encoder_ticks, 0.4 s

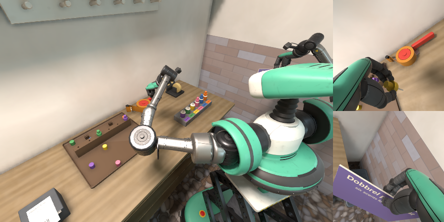R joints 130 87 -73 117 -95 106 -136, 395 -394 343, 0 0 -100, 94 -34 0, 0, tips 16 39 124, 25 52 125, 6 53 125, -10 43 56, -22 42 51. L joints 96 71 -64 113 63 -96 64, 522 340 224, 2 -2 -100, -87 -50 -1, 17, tips 15 -30 124, 24 -64 125, 5 -62 125, -10 -42 56, -22 -41 51. Torso joints 212. Base. Camera -177 538 717, 72 -27 -63, -34 -94 2
3525,3039,1215,3382,963,3258,500,0,16,39,124,25,52,125,6,53,125,-10,43,56,-22,42,51,3140,2858,1321,3329,2764,958,2779,17,15,-30,124,24,-64,125,5,-62,125,-10,-42,56,-22,-41,51,212,0,0,2048

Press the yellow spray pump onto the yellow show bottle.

3523,3040,1214,3383,963,3256,500,0,18,58,117,22,42,121,5,45,121,-10,43,56,-21,42,51,3163,2712,1285,3336,2745,936,2847,3,17,-50,117,22,-52,121,5,-52,121,-10,-42,56,-21,-41,51,213,0,0,2048
